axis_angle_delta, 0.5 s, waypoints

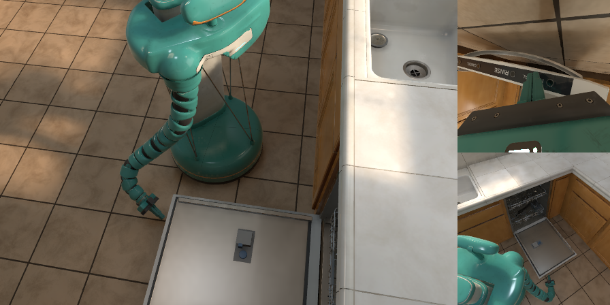R 256 -509 117, 87 26 -41, -43 82 -38, 0. Camera 1096 -596 1925, -45 28 -85, 57 82 -4

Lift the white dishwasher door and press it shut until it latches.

position: 0.0 0.0 -2.2; gripper: 0.5
